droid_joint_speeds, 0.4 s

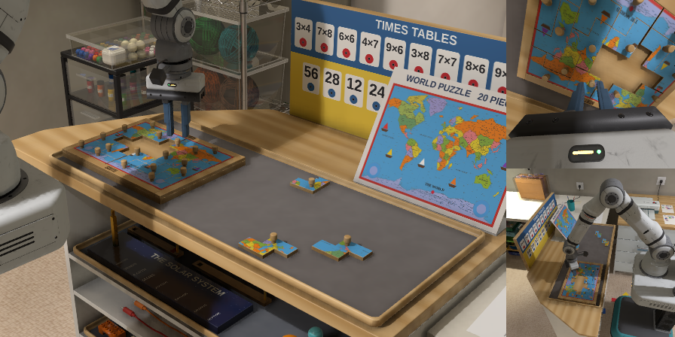R joints -10 37 114 0 29 -24, 535 83 62, -1 0 -100, -55 83 0, 22. Torso joints 506. Base. Camera -355 -1034 667, 63 64 -44, 71 -71 0

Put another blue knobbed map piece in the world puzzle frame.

[0.31, -0.11, 0.11, -0.01, 0.00, -0.59, 0.80, 0.000, 0.000, 0.000, 0.000]
